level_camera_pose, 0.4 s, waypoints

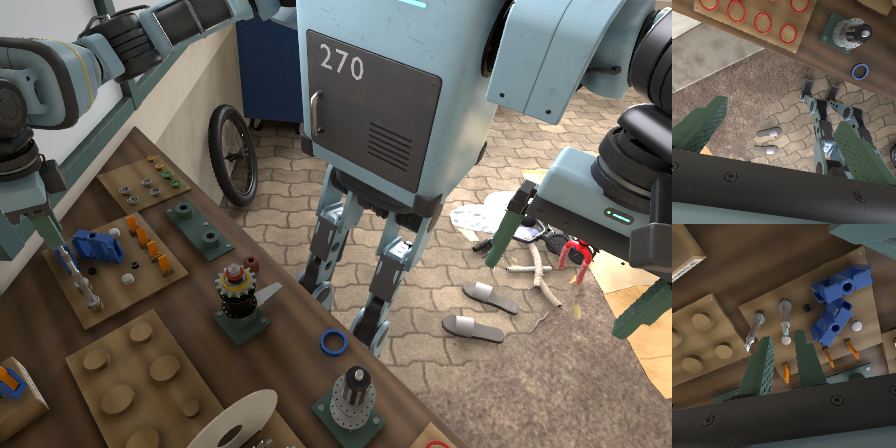R -395 451 415, 0 100 0, -53 0 85, 22. L 232 278 223, 0 100 0, -78 0 62, 110. Base. Camera 1427, 6 69 72, 100 -8 0
R401613354500600500447500585022 L558569306500600500422500562110 B500500500

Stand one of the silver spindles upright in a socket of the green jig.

R401627354
